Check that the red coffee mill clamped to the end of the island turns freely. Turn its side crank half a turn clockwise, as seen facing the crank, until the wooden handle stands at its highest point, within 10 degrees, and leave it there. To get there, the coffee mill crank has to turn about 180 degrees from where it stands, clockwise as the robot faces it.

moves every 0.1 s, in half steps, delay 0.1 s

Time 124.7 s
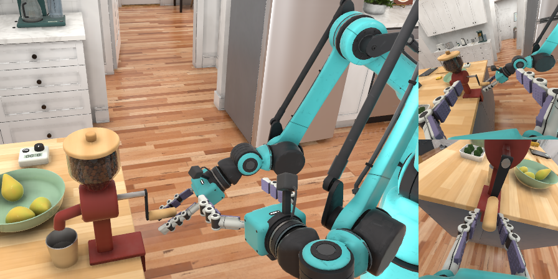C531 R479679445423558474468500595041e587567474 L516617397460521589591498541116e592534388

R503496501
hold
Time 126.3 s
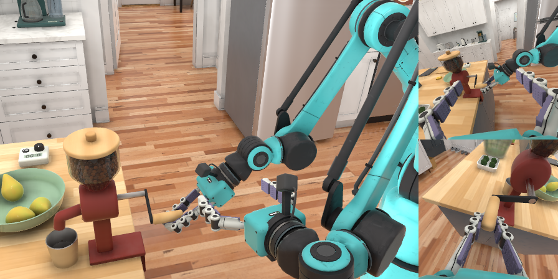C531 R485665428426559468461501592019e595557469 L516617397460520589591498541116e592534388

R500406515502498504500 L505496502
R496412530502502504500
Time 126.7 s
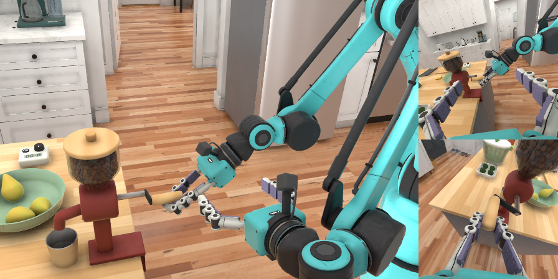C531 R484652430426559468461501592018e603549472 L516617397460520589591498541116e592534388

R485436564500508504500
R483450569502510504500 L503496503
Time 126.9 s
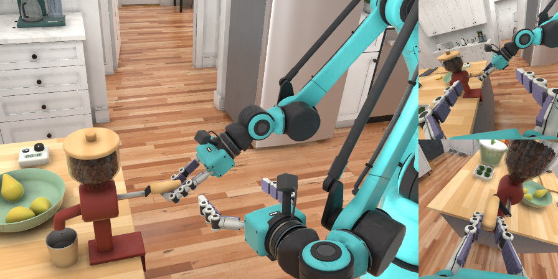C531 R483646435425559470464501593018e607546475 L516617397460520589591498541116e592534388

R483462569502508504500
R486474561503508501500
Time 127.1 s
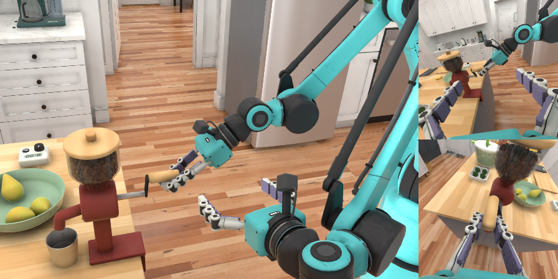C531 R482644438424558472466501594018e607545476 L516617397460520589591498541116e592534388

R488482551502506504500
R492486536
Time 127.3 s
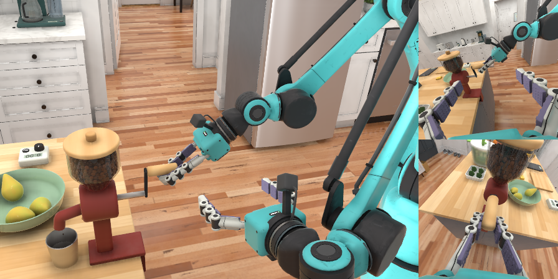C531 R480643443424559473468501595018e608544477 L516617397460520589591498541116e592534388

hold
R499490516
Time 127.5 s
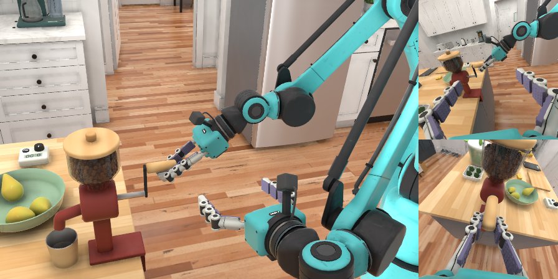C531 R480643444423558474469501595018e608544478 L516617397460520589591498541116e592534388

hold
hold
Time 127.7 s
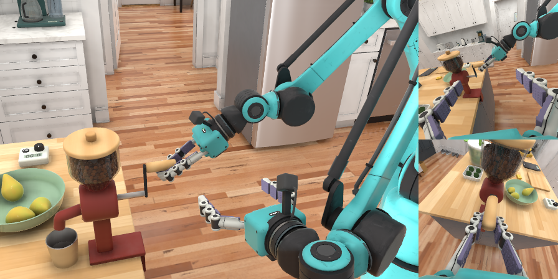C531 R480642445423558474468500595018e608544478 L516617397460520589591498541116e592534388

hold
hold
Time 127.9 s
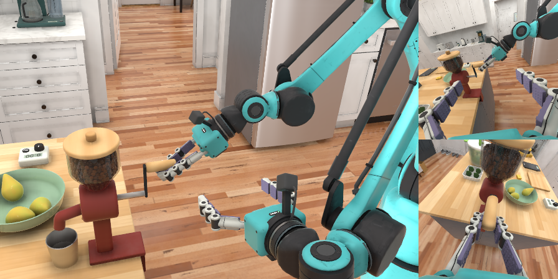C531 R480642445423558474468500595018e608544478 L516617397460520589591498541116e592534388

R498498510501502502534
hold
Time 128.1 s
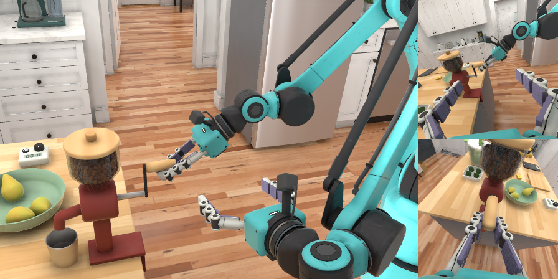C531 R480642445423558474468500595018e608544478 L516617397460520589591498541116e592534388

hold
hold
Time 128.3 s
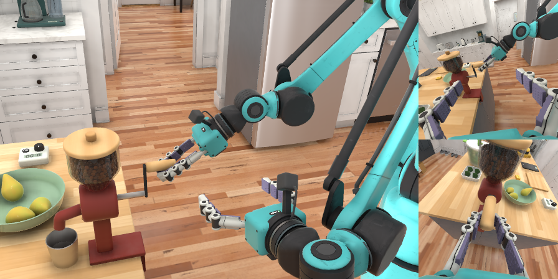C531 R479642446422558475469500595039e607544478 L516617398460521589591498541116e592534388

hold
hold
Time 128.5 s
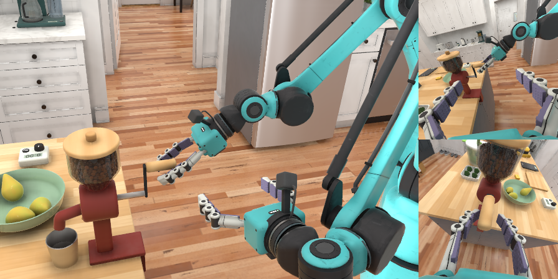C531 R479643447422558475469500595054e607544478 L516617398460521589591498541116e592534388

R509492500
R530478508
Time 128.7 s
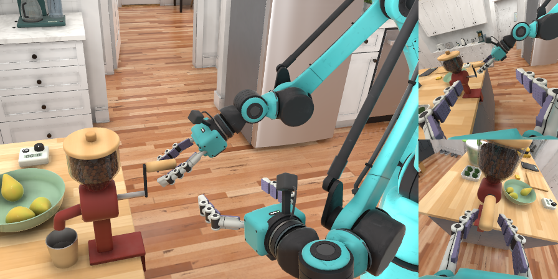C531 R479643446422558475469500595055e607544478 L516617398460520589591498541116e592534388

R556460516
R584438525
